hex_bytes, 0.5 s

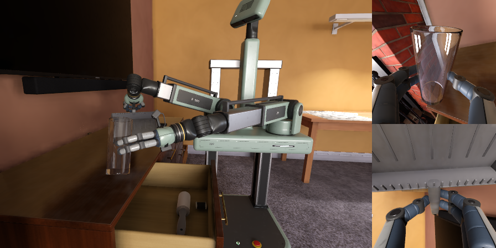R -279 135 1040, -24 56 80, -96 0 -28, 14, tips 0 -15 144, 12 16 146, -12 16 146. L -172 176 509, -90 17 -40, -31 40 86, 54, tips 0 35 145, 12 -36 146, -12 -36 146. Camera 336, 0 20 98, 100 -2 0

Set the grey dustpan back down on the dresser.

89B771B199698FB8F9FF98008008008008008008008008008F3A5BA0278C6E844EB00800800800800800800800800800
